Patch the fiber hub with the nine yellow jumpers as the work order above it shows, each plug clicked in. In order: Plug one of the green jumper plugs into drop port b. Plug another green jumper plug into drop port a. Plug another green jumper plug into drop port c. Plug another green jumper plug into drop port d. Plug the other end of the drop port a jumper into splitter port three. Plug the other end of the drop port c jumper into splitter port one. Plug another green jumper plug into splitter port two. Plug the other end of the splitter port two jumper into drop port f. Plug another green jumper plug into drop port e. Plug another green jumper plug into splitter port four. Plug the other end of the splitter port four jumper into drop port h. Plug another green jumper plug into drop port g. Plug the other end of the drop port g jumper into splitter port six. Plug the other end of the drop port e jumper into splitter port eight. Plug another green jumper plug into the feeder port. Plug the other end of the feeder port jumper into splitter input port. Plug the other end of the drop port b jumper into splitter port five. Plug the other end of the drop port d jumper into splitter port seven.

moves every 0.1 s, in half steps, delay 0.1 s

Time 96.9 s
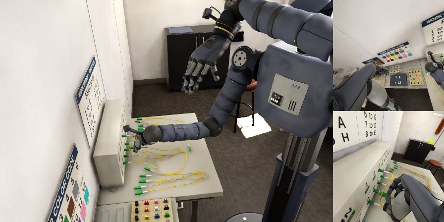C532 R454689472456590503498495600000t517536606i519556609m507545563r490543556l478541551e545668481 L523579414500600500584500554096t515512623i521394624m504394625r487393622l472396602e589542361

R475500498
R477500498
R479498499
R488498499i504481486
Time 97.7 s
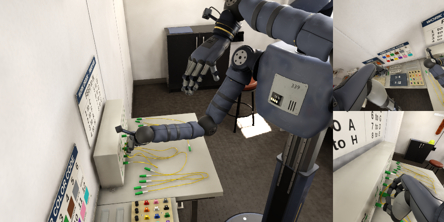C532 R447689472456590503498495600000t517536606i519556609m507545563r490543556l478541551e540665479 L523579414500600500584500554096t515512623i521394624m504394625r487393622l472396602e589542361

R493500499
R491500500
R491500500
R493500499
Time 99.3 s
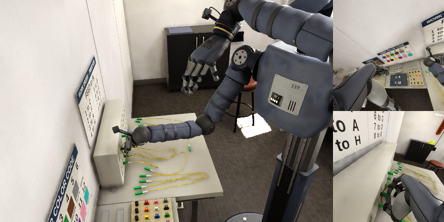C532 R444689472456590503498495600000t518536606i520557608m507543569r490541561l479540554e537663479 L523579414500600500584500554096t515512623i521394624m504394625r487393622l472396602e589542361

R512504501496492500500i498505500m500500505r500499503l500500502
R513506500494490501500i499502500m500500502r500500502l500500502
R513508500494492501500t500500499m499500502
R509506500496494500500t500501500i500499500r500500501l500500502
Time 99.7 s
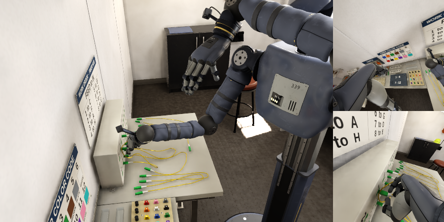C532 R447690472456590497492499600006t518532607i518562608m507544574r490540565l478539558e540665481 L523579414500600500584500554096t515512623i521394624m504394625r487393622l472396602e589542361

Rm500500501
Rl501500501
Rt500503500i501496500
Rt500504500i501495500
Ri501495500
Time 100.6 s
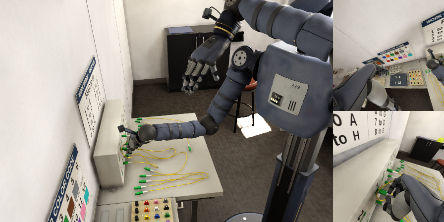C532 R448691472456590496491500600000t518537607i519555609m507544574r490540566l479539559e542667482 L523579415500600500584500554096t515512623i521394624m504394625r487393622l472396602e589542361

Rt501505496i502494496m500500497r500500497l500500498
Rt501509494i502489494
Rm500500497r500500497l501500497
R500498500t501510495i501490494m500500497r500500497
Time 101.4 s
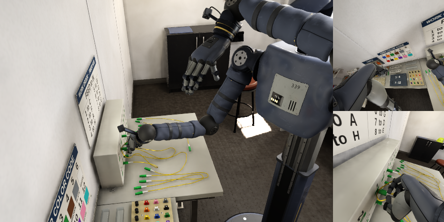C532 R447691472457590496491500600000t517538605i519553607m507544569r490540561l479540555e542666482 L523579415500600500584500554096t515512623i521394624m504394625r487393622l472396602e589542361

R482498495i502490494m500500497r500501497l500501498
R480498496
R480498496m500500497l500501498
R480498496
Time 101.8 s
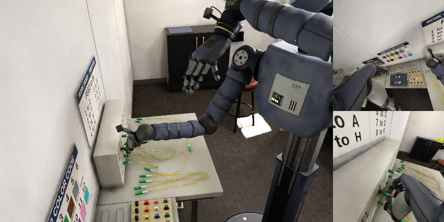C532 R446691471456590496491500600000t517538605i519553607m507544565r490541558l479540553e540665481 L524579415500600500584500554096t515512623i521394624m504394625r487393622l472396602e589542361

Ri502489494m500501498r500501499l500501499
hold
hold
Rr499501499
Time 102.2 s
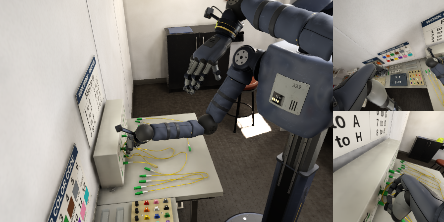C532 R445691471456590496491500600000t516538604i519553607m507545563r490542557l478541551e539665481 L524579415500600500584500554096t515512623i521394624m504394625r487393622l472396602e589542361

hold
R493500499
R502500499
R503500501t502506498i501494496m500500502r500500502l500500501
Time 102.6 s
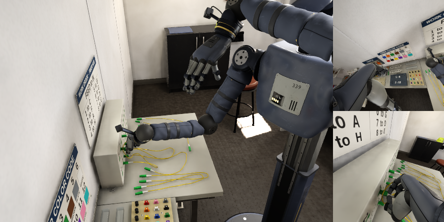C532 R445691471456590496491500600000t516538605i519553608m507545563r490542556l478542551e540665481 L524579415500600500584500554096t515512623i521394624m504394625r487393622l472396602e589542361

Rt501498501i500503499m500499504r500499504l501498503
R504496498t501494502i499509500m500499509r500499506l501498507
R506490499t501493502i499510500m500499506r500499504
R510480502t500494501i499508501
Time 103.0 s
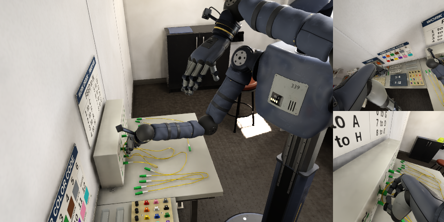C532 R446690471456590496491500600000t517536606i519557607m507544567r490541560l479540554e541666481 L523579414500600500584500554096t515512623i521394624m504394625r487393622l472396602e589542361

R517472503t500497500i500503500m499500502r500500502l500500502
R528472503m499500504
R539478504i500499500r500500502l500500501
R553488504m500500502r500500502e532516516
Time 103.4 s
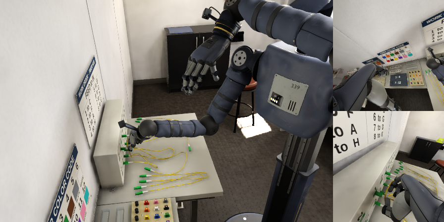C532 R450685472456590495491501600008t518531607i518564608m506543572r490541563l478539559e543667482 L523579414500600500584500554096t515512623i521394624m504394625r487393622l472396602e589542361

R557496504e537518518
R548498504e535516513
R537498503r500499501e526512508
R521500501
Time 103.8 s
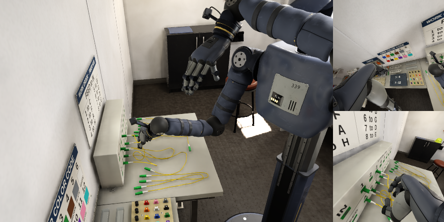C532 R461683473456590495491500600008t518530606i518564608m506543574r490541565l478539559e550671485 L523579414500600500584500554096t515512623i521394624m504394625r487393622l472396602e589542361

hold
hold
hold
R498506523502502499500
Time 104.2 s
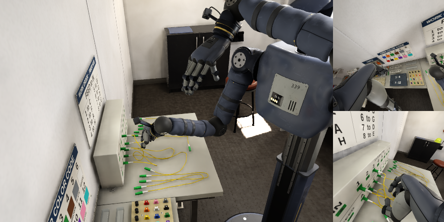C532 R464683473456590496491500600008t518530606i518564608m506543574r490540566l478539559e552672486 L523579414500600500584500554096t515512623i521394624m504394625r487393622l472396602e589542361

R497516550502504499500
R496524572500504500500
R494528587500504500500
R491530595500504500500e515504555
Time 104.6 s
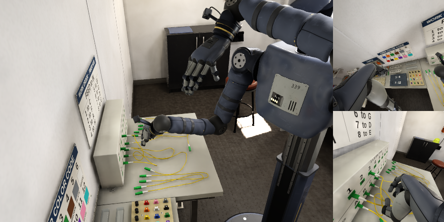C532 R463687483457590497493500600008t518530606i518563608m506543574r490540566l478539559e554672491 L523579414500600500584500554096t515512623i521394624m504394625r487393622l472396602e589542361

R490532597500506500500e513500556
R489532595500506500500e510498550
R488530594500506500500e508498547
R486530593501506502500e504496542
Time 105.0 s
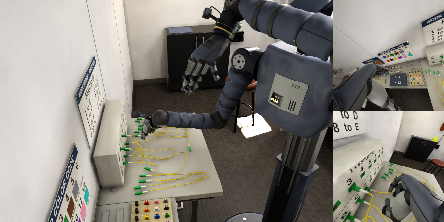C532 R461694504457590498497500600008t518530606i518563608m506543574r490540566l478539559e557673503 L523579415500600500584500554096t515512623i521394624m504394625r487393622l472396602e589542361

R483530592e501492539
R481528588500504500500e494490536
R480528584500506500500e488488532
R482536575e490490527
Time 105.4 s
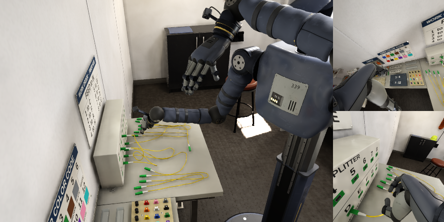C532 R457700524456590500500500600008t518530606i518563608m506543574r490540566l478539559e557671511 L523579414500600500584500554096t515512623i521394624m504394625r487393622l472396602e589542361

R486542560500504500500e491492519
R493544536
R496540515
R500524504
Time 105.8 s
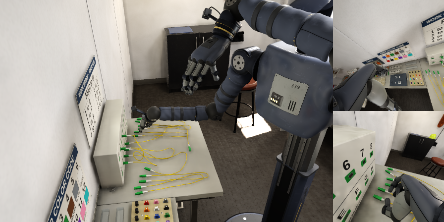C532 R454709538457590501503501600008t518530606i518563608m506543574r490540566l478539559e555669516 L523579415500600500584500554096t515512623i521394624m504394625r487393622l472396602e589542361

R502506499
hold
hold
R489510501
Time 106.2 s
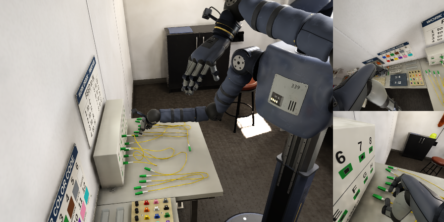C532 R454712538456590501503500600008t518530606i518563608m506543574r490540566l478539559e555669515 L523579414500600500584500554096t515512623i521394624m504394625r487393622l472396602e589542361

R477522502t500501500
R474528501502502499500i500499500
R476528500
R485526500
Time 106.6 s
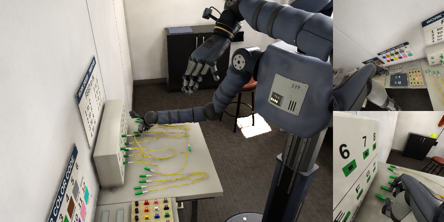C532 R450717538457590502504500600007t518531606i518563608m506543574r490540566l478539559e551668514 L523579415500600500584500554096t515512623i521394624m504394625r487393622l472396602e589542361

R496524500
R499514498
R501504497
R501502493
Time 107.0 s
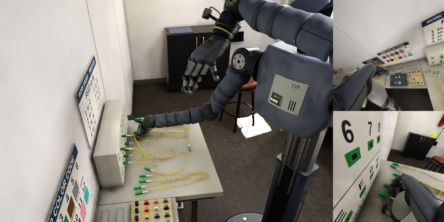C532 R447721539457590502504499600007t518531606i518563608m506543574r490540566l478539559e548667512 L523579414500600500584500554096t515512623i521394624m504394625r487393622l472396602e589542361

R499502489
R499502487
R499502489
R500504496
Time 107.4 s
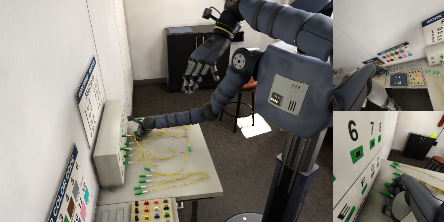C532 R447721537457590502504499600007t518531606i518563608m506543574r490540566l478539559e548668511 L523579414500600500584500554096t515512623i521394624m504394625r487393622l472396602e589542361

R500506504
hold
hold
hold
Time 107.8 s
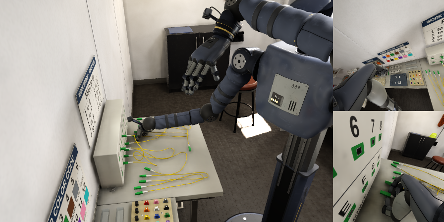C532 R448722536457590502504499600006t518531606i518562608m506543574r490540566l478539559e547668511 L523579414500600500584500554096t515512623i521394624m504394625r487393622l472396602e589542361

Rt500503500i500496500
Rt500504500i501495500
Rt500504500
Rt500503500i501495500
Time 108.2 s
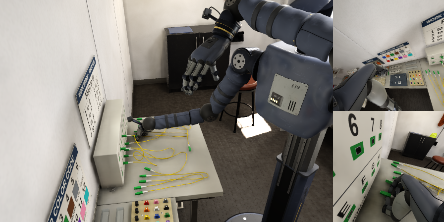C532 R447723537457590502504499600003t518533607i518560608m506543574r490540566l478539559e547668511 L523579414500600500584500554096t515512623i521394624m504394625r487393622l472396602e589542361

Ri500495500
Rt500498499i500499499
Rt500501498i500498498m500500499r500500499
Rt501505496i501495496m500500497r500500497l501500497
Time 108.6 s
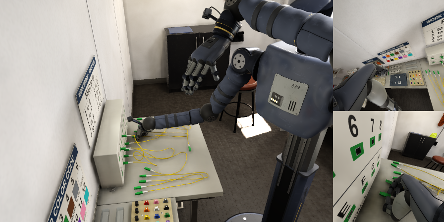C532 R447722537457590502504499600000t518534607i519556609m506543574r490540566l478539559e547668511 L523579414500600500584500554096t515512623i521394624m504394625r487393622l472396602e589542361

Rt501507496i501494496
Rt501506497m500500497r500500497
Rt500507498i501493497m500500497r500500497l501501498
Rm500500497l501501498
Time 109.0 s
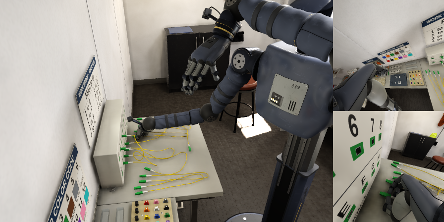C532 R447722537457590502504499600000t518535605i519556607m506543571r490540563l479539557e547668511 L523579414500600500584500554096t515512623i521394624m504394625r487393622l472396602e589542361

Rm500500497r500500497l500500498
Rt501507497i502492496m500500497r500500497l500500498
hold
Rm500500497r500501497l500501498
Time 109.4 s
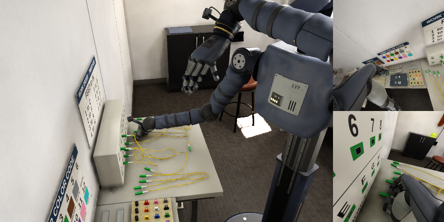C532 R447722537457590502504499600000t518535606i519556608m506544567r490540560l479540554e547668511 L523579414500600500584500554096t515512623i521394624m504394625r487393622l472396602e589542361

hold
hold
Rm500501498r500501499l500501499
hold
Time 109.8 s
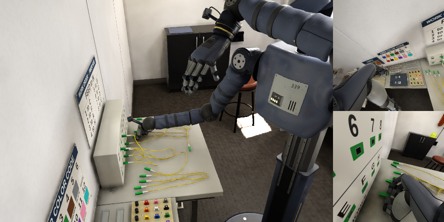C532 R447722537457590502504499600000t518535606i520555608m506544564r490541557l478541552e547668511 L523579414500600500584500554096t515512623i521394624m504394625r487393622l472396602e589542361

hold
Rr500501499l500500499
R503494501t501510495i501490494
R507476501t502516491i502485489m500500501r499501500l501500500
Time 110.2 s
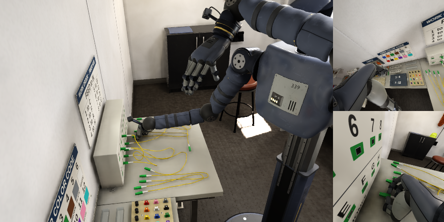C532 R447722537457590502504499600000t518535606i520555608m506545563r490542556l478542551e547668511 L523579414500600500584500554096t515512623i521394624m504394625r487393622l472396602e589542361

R512458501t503518489i502483487
R513452500t503519489i501482487
R511448499m500501499e514500516
R509446500r500501499
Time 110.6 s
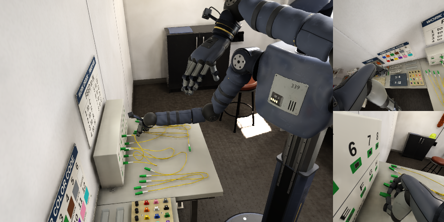C532 R449715537457590502504499600000t517535606i519555608m506545564r490542556l478542551e550669513 L523579414500600500584500554096t515512623i521394624m504394625r487393622l472396602e589542361

R505442502
R502436499
R501430497
R503424492
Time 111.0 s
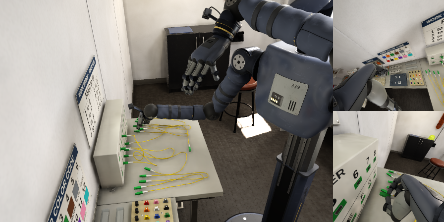C532 R451702537457590502504499600000t518535607i519555608m506545562r490543556l479542551e551668515 L523579415500600500584500554096t515512623i521394624m504394625r487393622l472396602e589542361

R508422479e491494504
R517432452501498502500e496500495
R528448427503496501500
R533472410
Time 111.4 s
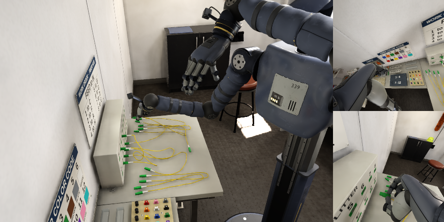C532 R453685531456590502503499600000t518535607i519555608m506545562r490543556l479542551e550667515 L523579415500600500584500554096t515512623i521394624m504394625r487393622l472396602e589542361

R529490401502496499500
R521496398504496498500e500508458
R512496402502496499500
R502498409502496499500
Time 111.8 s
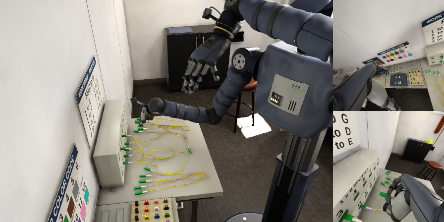C532 R459681510456590503501497600000t518535607i519555608m506545562r490543556l479542551e551670506 L523579414500600500584500554096t515512623i521394624m504394625r487393622l472396602e589542361

R493498413e485500439
R487502420502498499500e483498440
R484508432502496499500
R479516455
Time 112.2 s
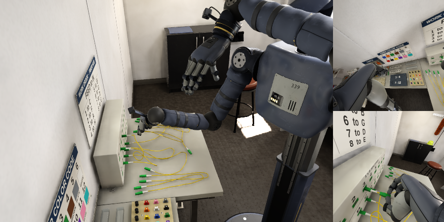C532 R458681491457590503499495600000t518535607i519555608m506545562r490543556l479542551e548670494 L523579414500600500584500554096t515512623i521394624m504394625r487393622l472396602e589542361

R476518478
R486512493
hold
hold
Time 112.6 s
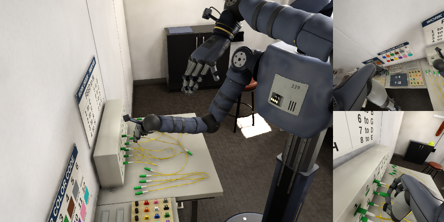C532 R454684484457590504497495600000t518535607i519555608m506545562r490543556l479542551e545669489 L523579414500600500584500554096t515512623i521394624m504394625r487393622l472396602e589542361

hold
hold
R491506500
R479512499501500502500
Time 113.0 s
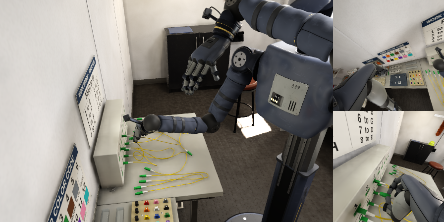C532 R454684484457590503497495600000t518535607i519555608m506545562r490543556l479542551e545669489 L523579414500600500584500554096t515512623i521394624m504394625r487393622l472396602e589542361

R473514499
R475514498
R478512499
R479512499
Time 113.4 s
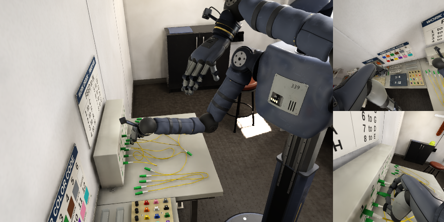C532 R449687484456590504497495600000t518535607i519555608m506545562r490543556l479542551e542667488 L523579414500600500584500554096t515512623i521394624m504394625r487393622l472396602e589542361

R487506500
hold
hold
hold
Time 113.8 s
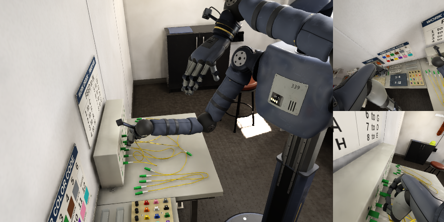C532 R446689484456590503497495600000t518535607i519555608m506545562r490543556l479542551e540666487 L523579414500600500584500554096t515512623i521394624m504394625r487393622l472396602e589542361

R497500499
R493500499
R490500498
R491500500
R493500499
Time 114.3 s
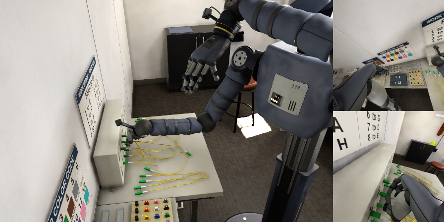C532 R444689484456590504497495600000t518535607i519555608m506545562r490543556l479542551e539666487 L523579414500600500584500554096t515512623i521394624m504394625r487393622l472396602e589542361

R493500499
R493498499
R491498500
R491500500
